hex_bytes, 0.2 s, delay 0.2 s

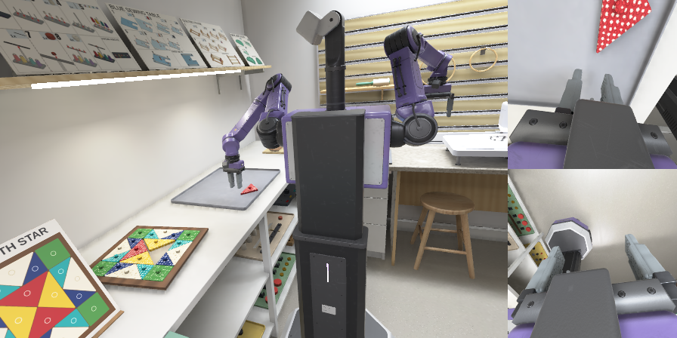R 749 242 1210, 0 100 0, 92 0 -40, 94. L -139 495 1260, -1 100 -1, 88 1 -47, 32. Base. Camera 564, -3 32 95, 99 11 0

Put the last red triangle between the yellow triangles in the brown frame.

8008008008008008000008F0811835808801880A9B800800800
